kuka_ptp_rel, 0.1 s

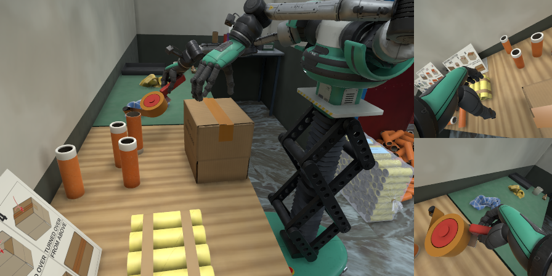R joints 60 44 -63 89 27 -87 109, 606 -288 211, 29 12 -95, 43 -90 2, 16, tips 9 31 124, 22 60 124, 4 63 125, -12 60 121, -28 59 109. L joints 126 57 -117 116 71 -74 78, 497 218 364, 0 0 -100, -96 -29 0, 88, tips 14 5 124, 21 -98 125, 4 -98 125, -12 -99 122, -27 -95 107. Torso joints 363. Base. Camera 641 912 599, -16 -87 -47, -99 17 4

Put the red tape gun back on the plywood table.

R: PTP_REL {A1 -1.19, A2 -2.38, A3 -0.49, A4 -3.87, A5 -2.27, A6 1.27, A7 3.54}
R: GRIP(0.8)
R: SET_thumb({thumb_x 2.0, thumb_y 0.2, thumb_z 0.0})
L: PTP_REL {A1 -0.07, A2 0.01, A3 -0.05, A4 0.05, A5 -0.09, A6 0.05, A7 0.07}
L: GRIP(88.2)
